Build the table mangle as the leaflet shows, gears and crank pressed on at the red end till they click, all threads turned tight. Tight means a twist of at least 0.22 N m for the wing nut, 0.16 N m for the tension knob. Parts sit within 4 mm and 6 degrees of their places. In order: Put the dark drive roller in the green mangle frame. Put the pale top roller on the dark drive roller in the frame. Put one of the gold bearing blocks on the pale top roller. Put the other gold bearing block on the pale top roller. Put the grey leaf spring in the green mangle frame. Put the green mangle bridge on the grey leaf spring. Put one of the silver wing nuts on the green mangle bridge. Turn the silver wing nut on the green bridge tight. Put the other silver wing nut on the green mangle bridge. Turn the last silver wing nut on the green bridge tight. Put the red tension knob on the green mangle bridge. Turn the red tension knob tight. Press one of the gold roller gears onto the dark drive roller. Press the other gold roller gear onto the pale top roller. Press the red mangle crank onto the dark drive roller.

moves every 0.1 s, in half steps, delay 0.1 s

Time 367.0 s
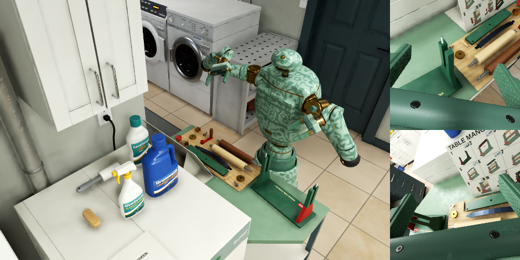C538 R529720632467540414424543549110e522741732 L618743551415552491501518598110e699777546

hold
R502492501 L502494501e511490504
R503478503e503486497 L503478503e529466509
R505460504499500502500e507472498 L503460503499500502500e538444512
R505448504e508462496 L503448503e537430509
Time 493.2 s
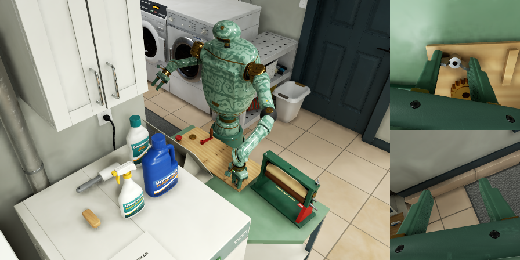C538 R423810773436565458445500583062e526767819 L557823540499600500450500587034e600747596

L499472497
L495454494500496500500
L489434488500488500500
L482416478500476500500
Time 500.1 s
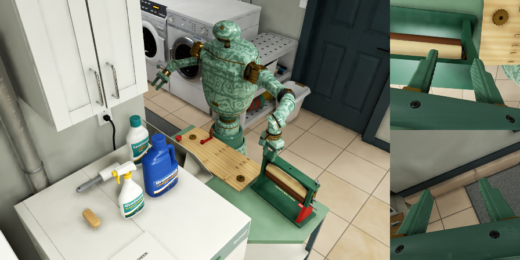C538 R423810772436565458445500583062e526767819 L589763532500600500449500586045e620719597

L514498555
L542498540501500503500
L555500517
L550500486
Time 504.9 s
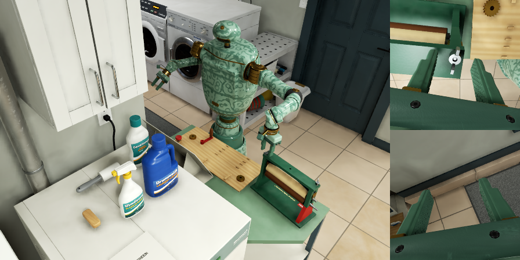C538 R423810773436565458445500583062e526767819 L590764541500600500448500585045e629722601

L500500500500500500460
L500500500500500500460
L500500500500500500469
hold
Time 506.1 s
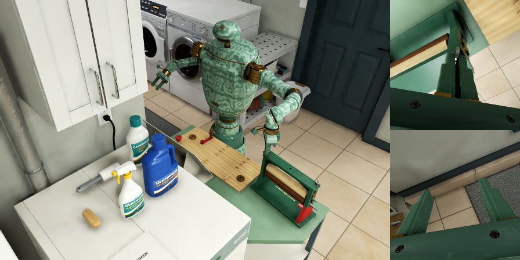C538 R423810773436565458445500583062e526767819 L590764541500600499517501599003e629721601

L499500502502560501500
L499500502500548500500
L499500502500530500500
L499500502502514501500
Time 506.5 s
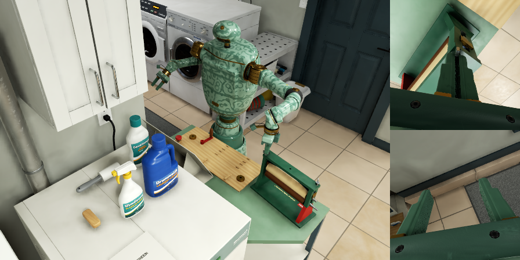C538 R423810773436565458445500583062e526767819 L590764541500600499548501588003e629721601

hold
hold
L499500502499502502523
hold
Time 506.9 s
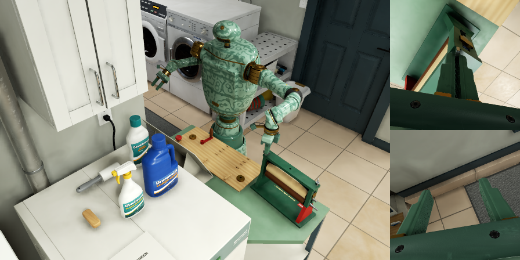C538 R423810773436565458445500583062e526767819 L590764541500600500550500587014e629721601

hold
hold
L502496501
L502488501
L497480501
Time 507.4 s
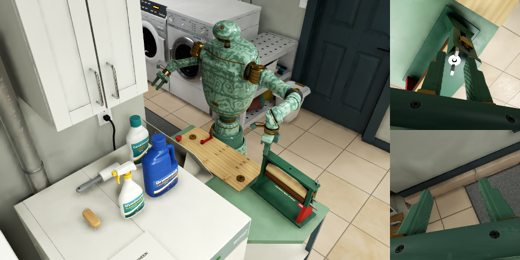C538 R423810773436565458445500583062e526767819 L590763541499600500550501586026e629721601

L486476510500502500500
L472476523501504498500
L452486540501506498500e500490500
L433498553500508500530
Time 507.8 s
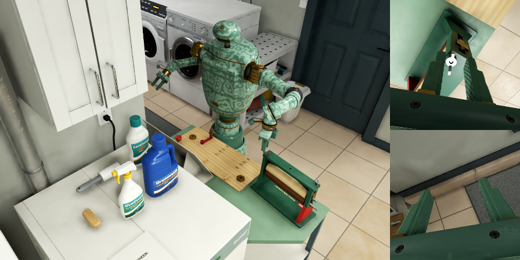C538 R423810773436565458445500583062e526767819 L584759545500600500552500585026e629719601

L419514567499510502500
L410528575502510501500
L405534577502512501500
L402536579502512501500
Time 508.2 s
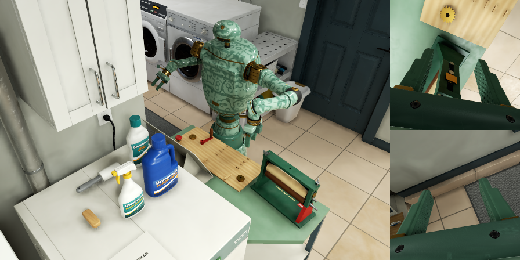C538 R423810773436565458445500583062e526766819 L566764560500600500559500581056e626720600

L402534581499512502500
L402534579499512502500
L402534579501512503500
L402534579502512501500
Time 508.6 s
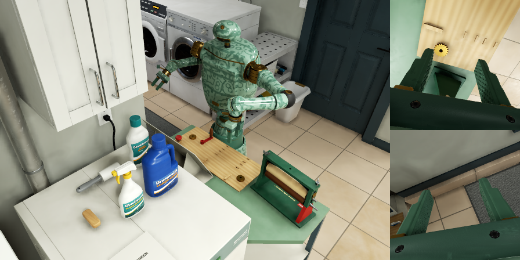C538 R423810773436565458445500583062e526766819 L546771576500600499565501576056e616722596

L402534579502512501500e422510482
L402534579501512503500e419512485
L402534579499510502500
L402536579499510502500
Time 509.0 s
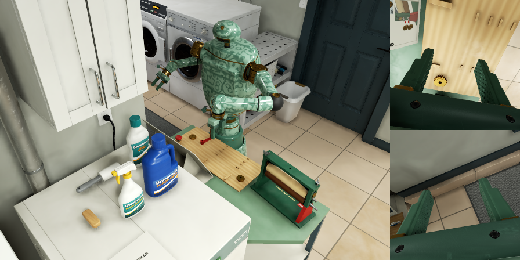C538 R423810773436565458445500583062e526767819 L526778592500600499571500570056e598725592

L402534579501512503500
L402534579501512503500
L402534579499512502500
L402534579499512502500
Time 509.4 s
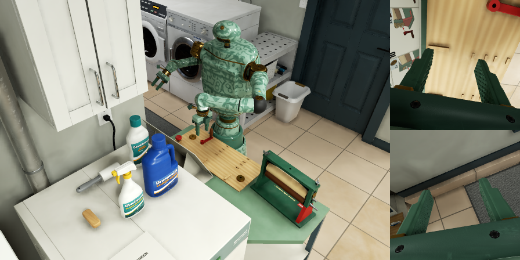C538 R423810773436565458445500583062e526767819 L508784606500600500576500565056e583728593

L402534579499512502500
L405536577499512502500
L410538573499512502500
L419540565501510503500
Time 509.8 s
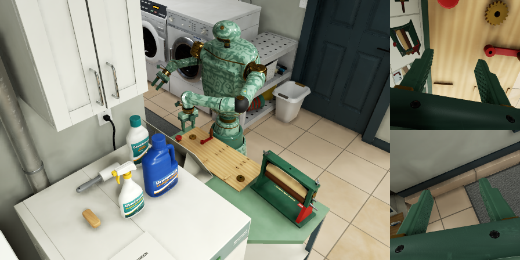C538 R423810773436565458445500583062e526767819 L486793624500600499582500557056e555734603

L437540549501506503500
L456540534499504502500
L478532518
L491522508499502502500
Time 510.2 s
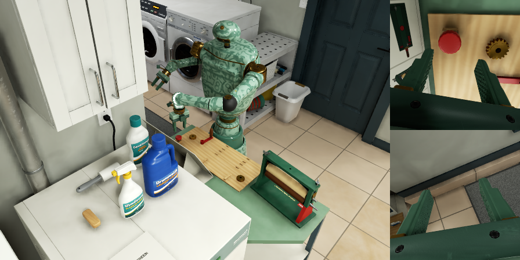C538 R423810773436565458445500583062e526767819 L476801632500600499584501554056e545738610

L498512499
Le502512501
L500500500
hold
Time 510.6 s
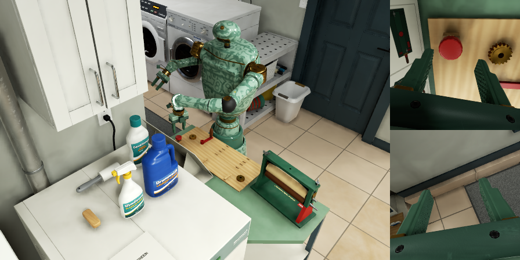C538 R423810773436565458445500583062e526767819 L476802632499600499584501554056e545740610

hold
L499504496
L499510491
L497520491
L496530492500498500500
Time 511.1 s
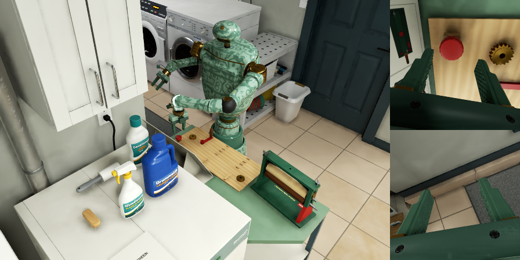C538 R423810773436565458445500583062e526767819 L476804631499600499584501554056e545741611

L497536495
L501538498
L501536498
L500532500
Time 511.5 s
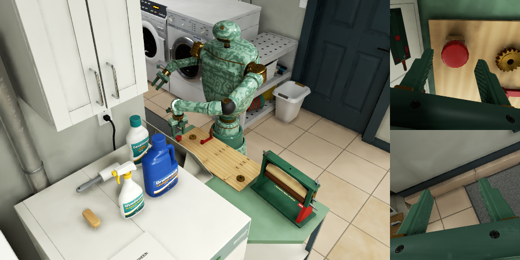C538 R423810773436565458445500583062e526767819 L475811630499600499584501555056e545746612

L500524500
L502514501
L502506501
hold
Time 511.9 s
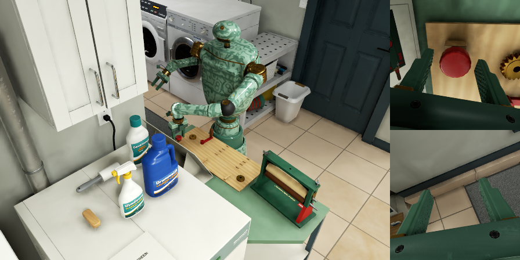C538 R423810773436565458445500583062e526767819 L475816630499600499584501555056e545747613

hold
L500500500500500500460
L500500500500500500460
L500498500500500500460
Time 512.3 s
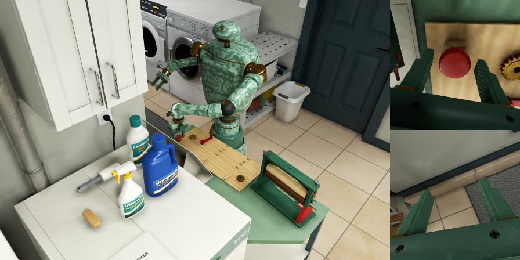C538 R423810773436565458445500583062e526767819 L475816630499600499584501555038e545748613

L500498500500500500490
L500498500500500500490
L500492500500500500490
L500482500
L503466499
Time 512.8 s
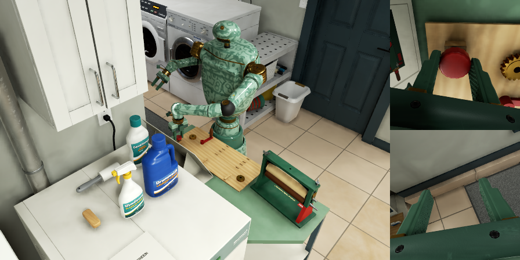C538 R423810773436565458445500583062e526767819 L475815630499600499584501555038e545747613

L507456492500496500500
L514450475499486502500
L524452455497474501500
L538458430495460503500
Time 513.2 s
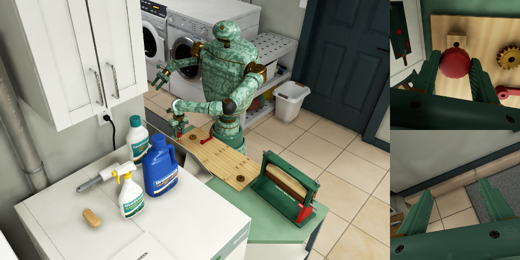C538 R423810773436565458445500583062e526767819 L477806626498600499580502560038e549741608

L550466413494450505500
L556470402494444505500e569494461
L557474398494442505500
L556476400494440505500
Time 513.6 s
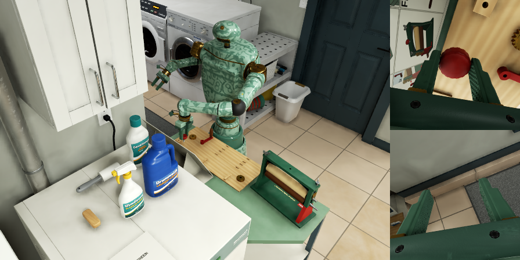C538 R423810773436565458445500583062e526767819 L487799608496600494553507584038e563739600

L555474404496438505500
L554476414496438507500
L548480425494440506500
L544484440491440508500
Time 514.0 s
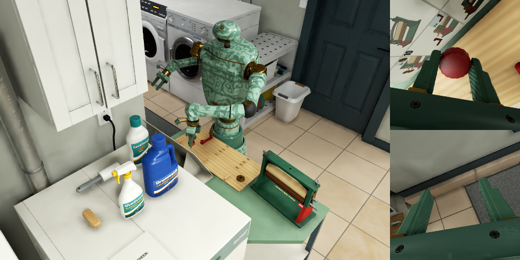C538 R423810773436565458445500583062e526767819 L499794589495599489511511599038e575737596

L541484450493440508500
L538486457493440508500
L538486459493440510500
L537488461494442513500
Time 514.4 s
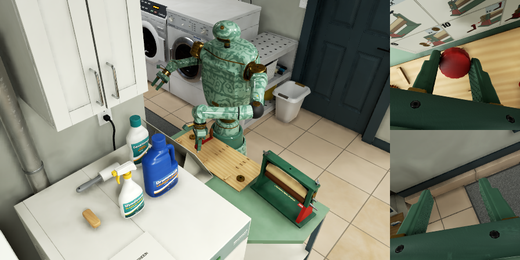C538 R423810773436565458445500583062e526767819 L507791578495598483467515593038e583737594

L538488459496442513500
L538488459498442514500
L538486459498440514500
L538486459500440515500
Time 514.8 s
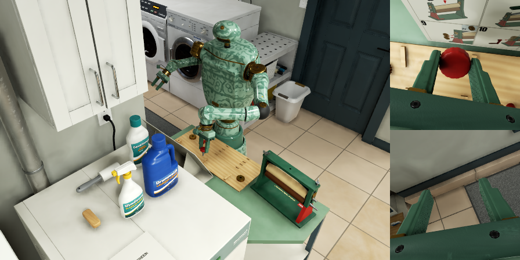C538 R423810773436565458445500583062e526767819 L515789570493597478430512571038e591738594

L539482456499442516500
L543478448499442516500
L547476443500440515500
L550472440502440513500
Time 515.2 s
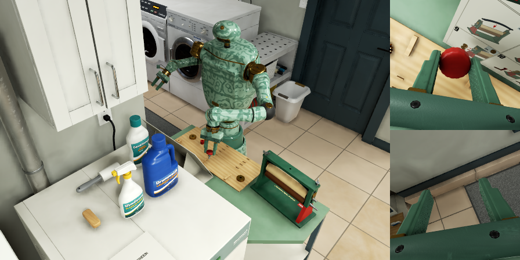C538 R423810773436565458445500583062e526767819 L523785560492596475406502535038e598738594

L551470436502442513500
L550468434503442516500
L552468434503440516500
L552468434503442516500
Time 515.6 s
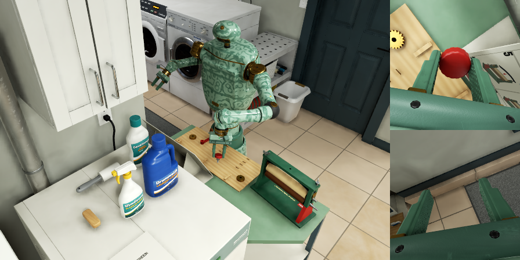C538 R423810773436565458445500583062e526767819 L533780548493596474400492498038e601737594

L550468434503442516500
L550468434505442516500
L551468436505442516500e503472499
L556464446505442516500
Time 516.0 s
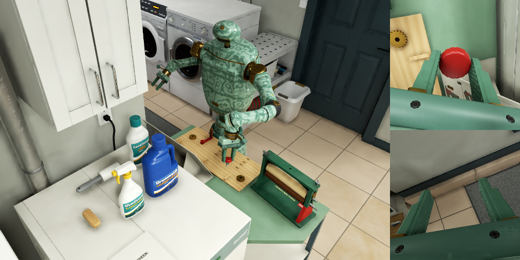C538 R423810773436565458445500583062e526767819 L545773533492597476414481452038e602733593

L561460460506442514500
L567456485511442512500
L574452506515442507500
L582446527518442503500e548464508
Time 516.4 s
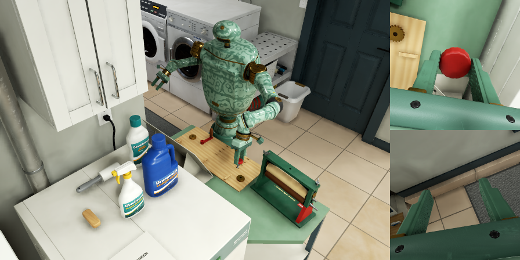C538 R423810773436565458445500583062e526767819 L556766526492597478440477423038e605729593

L583444543518442502500e555460511
L585444549518442502500e562464517
L583444551521442500500e555462519
L576448546519448500500e547460517
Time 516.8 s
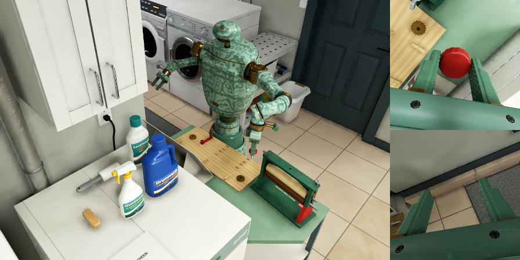C538 R423810773436565458445500583062e526767819 L575753534497599489483488402038e619720597

L565456539517456499500e541470517
Re498500499 L549468530511468499500e529476515
L531480520509478499500e516484509
L515490511e508490507
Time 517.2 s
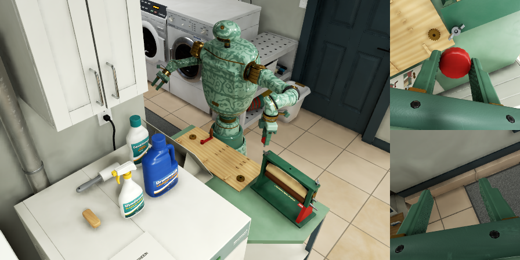C538 R423810773436565458445500583062e526767819 L587745542498600498512498401038e625715600

hold
hold
hold
B500503500
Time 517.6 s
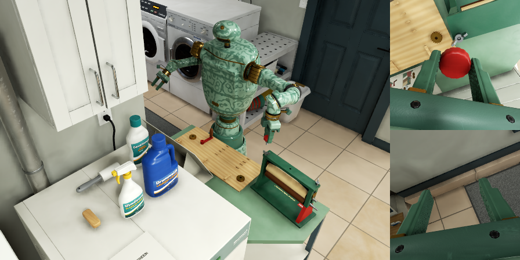C538 R423810773436565458445500583062e526767819 L588744543499600499514500401038e626714600

B500510500
B500521500
B500532500
B500540500
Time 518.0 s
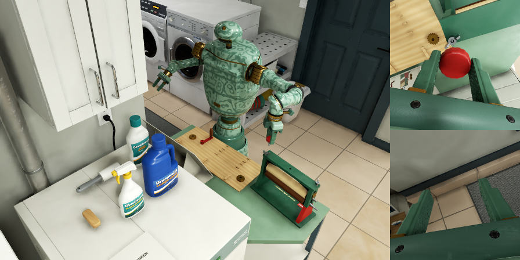C538 R428810767436565458445500583062e532767813 L594744537499600499514499401038e631714595

B500545501
B500547501
B500546500
B500542500
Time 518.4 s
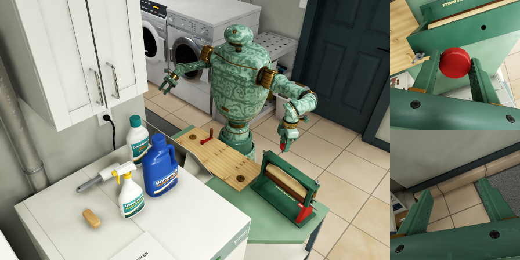C538 R440810755436565458445500583062e542767803 L606745525499600499514500401038e642714585

B500535500
B500524500
B500513500
hold
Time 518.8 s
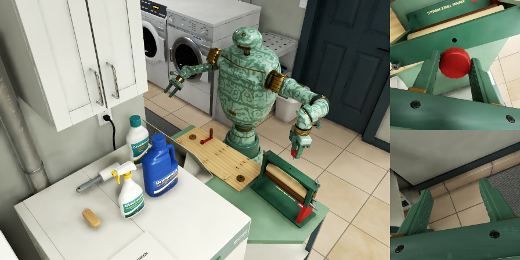C538 R450810746436565458445500583062e553767792 L616745516498600500514500401038e653714574

hold
hold
hold
hold
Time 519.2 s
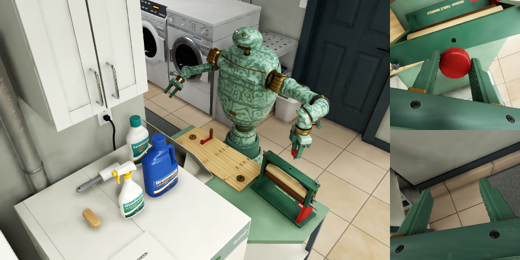C538 R450810746436565458445500583062e553767792 L616744516499600499514500401038e653714574

hold
L497512501
L493528502
L493542502
